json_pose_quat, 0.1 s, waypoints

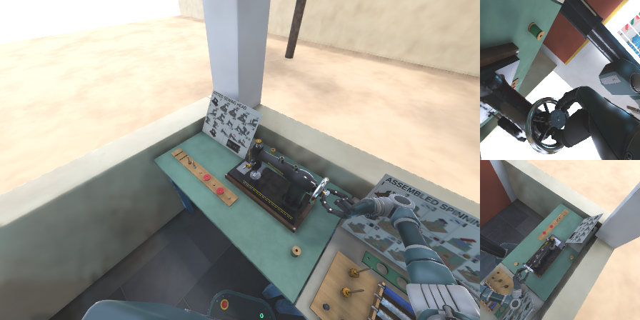R 513 -238 228, 50 86 1, -86 50 -10, 32, tips 14 22 124, 24 69 125, 6 70 125, -10 43 56, -22 42 51. Base. Head 13 49. Camera 131 11 798, 64 15 -75, 22 -98 0
{"arm": {"position": [0.513, -0.238, 0.228], "rotation": [0.632, -0.382, 0.592, 0.322], "gripper": 0.032, "thumb": [0.014, 0.022, 0.124], "index": [0.024, 0.069, 0.125], "middle": [0.006, 0.070, 0.125], "ring": [-0.010, 0.043, 0.056], "little": [-0.022, 0.042, 0.051]}, "base": [0.000, 0.000, 0.000], "head": [0.224, 0.847]}

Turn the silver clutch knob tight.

{"arm": {"position": [0.511, -0.238, 0.228], "rotation": [0.637, -0.394, 0.585, 0.310], "gripper": 0.018, "thumb": [0.016, 0.034, 0.122], "index": [0.023, 0.064, 0.124], "middle": [0.006, 0.065, 0.123], "little": [-0.021, 0.040, 0.052]}, "head": [0.222, 0.847]}
